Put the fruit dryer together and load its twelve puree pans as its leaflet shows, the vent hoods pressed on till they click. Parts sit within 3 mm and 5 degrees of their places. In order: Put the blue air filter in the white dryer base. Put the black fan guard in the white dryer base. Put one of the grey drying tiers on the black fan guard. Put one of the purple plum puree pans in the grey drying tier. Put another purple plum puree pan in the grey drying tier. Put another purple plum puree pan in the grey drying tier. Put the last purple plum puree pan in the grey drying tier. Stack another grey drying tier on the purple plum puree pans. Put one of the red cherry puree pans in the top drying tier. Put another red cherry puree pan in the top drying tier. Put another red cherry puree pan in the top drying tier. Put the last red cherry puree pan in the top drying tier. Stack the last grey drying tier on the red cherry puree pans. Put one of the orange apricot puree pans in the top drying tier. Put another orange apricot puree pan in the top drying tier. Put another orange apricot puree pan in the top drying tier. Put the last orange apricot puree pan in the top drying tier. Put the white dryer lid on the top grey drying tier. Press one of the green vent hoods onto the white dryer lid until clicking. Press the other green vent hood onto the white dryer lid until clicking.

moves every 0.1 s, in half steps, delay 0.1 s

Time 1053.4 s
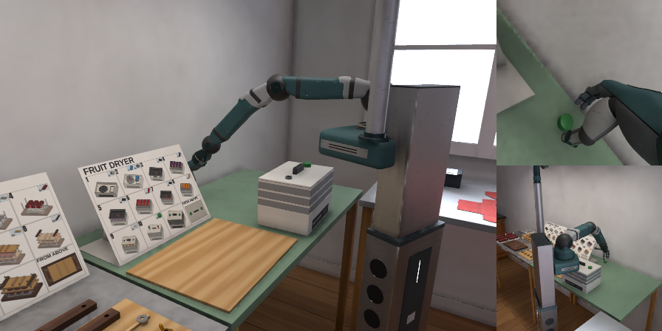C515 R438627614498600501406498533059t515510624i524584625m506584625e530518585

R500522500
R502514500
R500508500
hold
hold
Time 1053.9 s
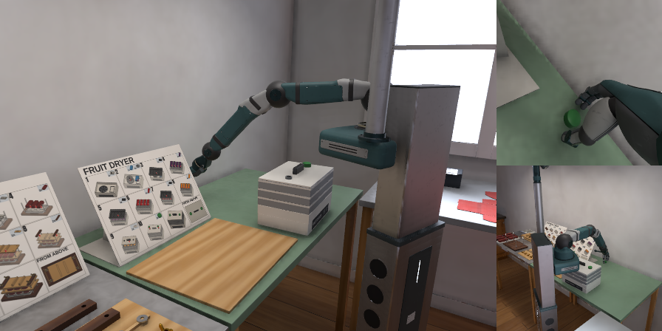C515 R438633614498600501406497533059t515510624i524584625m506584625e530523585

hold
Rt500506500i500495500m500495500
hold
Ri500495500m500495500
Rt500504500i500495500m500495500
Rt500504500i500495500m500495500
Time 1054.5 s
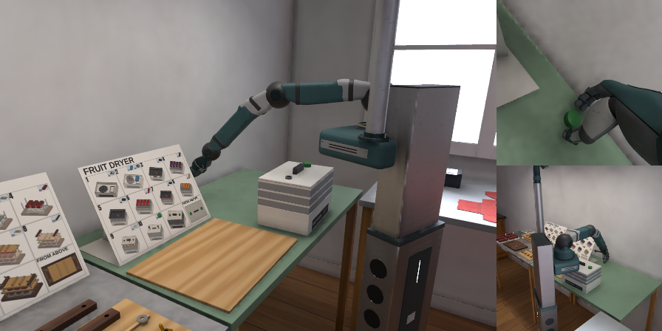C515 R438633614498600501406497533049t515515624i524579625m506579625e530523585

Ri500495500m500495500
Rt500504500i500495500m500495500
Rt500504500i500495500m500495500
Rt500504500i500495500m500495500
Rt500504500i500495500m500495500
